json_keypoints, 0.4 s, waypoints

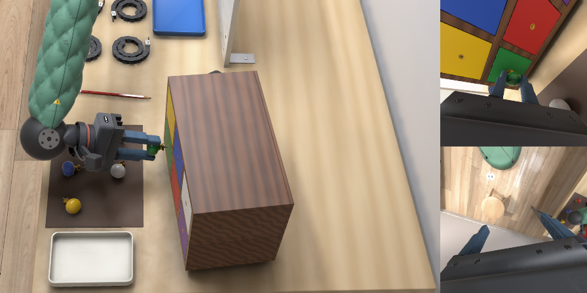R 541 47 400, 0 0 -100, 0 100 0, 110. L 815 551 72, 44 85 -30, 6 -37 -93, 28. Camera 1497 42 1222, -42 43 -80, 61 79 10
{"right": {"points": [541.2, 47.7, 519.6, 541.0, -17.6, 399.7, 541.0, 112.4, 399.4]}, "left": {"points": [762.4, 449.5, 108.2, 816.4, 542.2, 49.2, 813.4, 559.9, 94.0]}}

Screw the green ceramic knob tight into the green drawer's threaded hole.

{"right": {"points": [541.3, 47.5, 519.5, 541.2, -17.7, 399.6, 541.2, 112.3, 399.5]}, "left": {"points": [762.1, 449.2, 108.4, 802.3, 550.1, 52.7, 827.9, 550.4, 90.0]}}
